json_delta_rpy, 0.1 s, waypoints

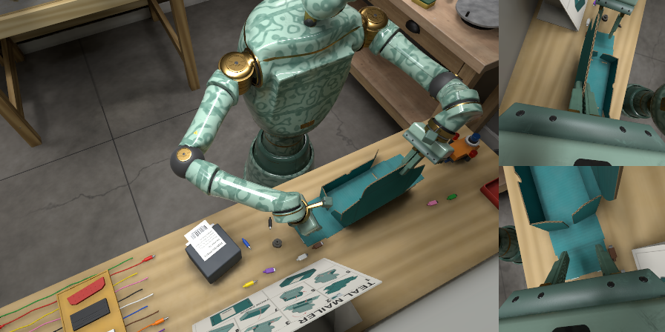R 505 -200 65, -1 50 -86, 100 -6 -4, 50. L 539 39 220, 7 -52 -85, -100 -7 -4, 2. Base. Camera 814 -539 1027, -49 22 -84, 44 90 -2

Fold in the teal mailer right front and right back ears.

{"right": {"position": {"x": 10.7, "y": -50.9, "z": 13.6}, "rotation": {"roll": 4.2, "pitch": 4.0, "yaw": -6.5}}, "left": {"position": {"x": -0.9, "y": -1.6, "z": -4.5}, "rotation": {"roll": 0.3, "pitch": 0.6, "yaw": -0.6}, "grip": 0.00}, "base": {"forward": 0.3, "left": 0.6, "turn_left": 0.0}}
